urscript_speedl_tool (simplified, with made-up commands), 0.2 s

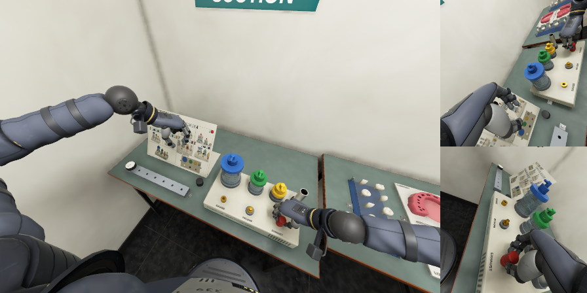R 235 595 175, 0 100 0, -63 0 77, 18, tips 15 31 124, 25 64 124, 5 65 124, -10 41 63, -21 39 57. L -156 391 387, 0 100 0, -87 0 -49, 26, tips 15 -26 124, 24 -67 125, 6 -67 126, -10 -40 66, -21 -39 60. Base. Camera 1472, 0 73 68, 100 0 0

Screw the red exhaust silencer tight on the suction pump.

right: speedl(in_tool([-0.001, 0.001, 0.000, 0.01, 0.00, 0.52]), a=5)
right: rq_move(250)
right: set_thumb([-0.005, -0.022, 0.025])
right: set_index([-0.001, 0.015, 0.006])
right: set_middle([-0.001, 0.009, 0.010])
right: set_ring([0.000, 0.000, -0.012])
right: set_little([0.004, 0.005, -0.004])
left: speedl(in_tool([0.000, 0.000, 0.000, 0.00, 0.00, 0.00]), a=5)
left: rq_move(186)
left: set_thumb([0.000, 0.000, 0.000])
left: set_index([0.000, 0.000, 0.000])
left: set_middle([0.000, 0.000, 0.000])
left: set_ring([0.000, 0.000, 0.000])
left: set_little([0.000, 0.000, 0.000])
set_base([0.000, 0.000, 0.00])
